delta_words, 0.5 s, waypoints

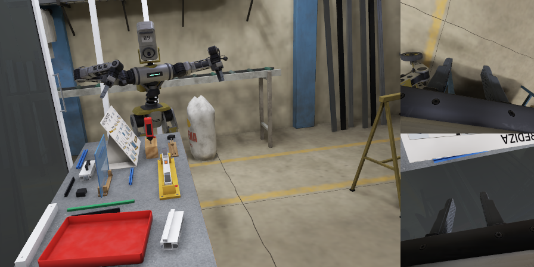R -623 355 2000, -45 77 -46, 42 -28 -87, 43. L 120 374 2376, 22 97 -13, 27 -18 -95, 50. Base. Camera 1436, -2 31 95, 100 8 0

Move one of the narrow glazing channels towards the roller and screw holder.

R left 19 down 1 near 11 tipaway 1 cw 4 tipright 1 close 13 L right 0 tipaway 0 B500500501
